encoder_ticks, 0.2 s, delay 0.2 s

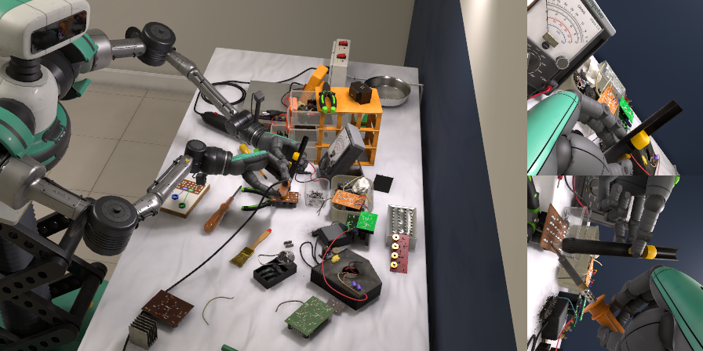R joints 83 13 -88 90 -9 -69 23, 661 57 110, 80 -44 -41, 55 81 19, 12, tips 20 37 123, 20 67 127, 3 62 127, -12 56 121, -27 57 109. L joints 87 57 -100 88 72 17 112, 679 161 117, 32 -95 4, -92 -30 27, 19, tips 15 -30 124, 24 -65 126, 6 -64 125, -10 -40 64, -22 -39 58. Torso joints 154. Base. Camera 787 -1329 1181, -10 80 -59, 99 15 4
2988,2200,1043,3070,1946,1269,2307,12,20,37,123,20,67,127,3,62,127,-12,56,121,-27,57,109,3041,2700,914,3047,2867,2236,3327,19,15,-30,124,24,-65,126,6,-64,125,-10,-40,64,-22,-39,58,154,0,0,2048

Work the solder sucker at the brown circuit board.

2992,2205,1046,3080,1955,1264,2296,0,17,57,114,20,50,122,4,57,124,-12,55,121,-27,57,109,3046,2703,910,3048,2861,2236,3335,5,14,-33,124,23,-64,125,6,-62,125,-10,-40,63,-21,-39,58,154,0,0,2048
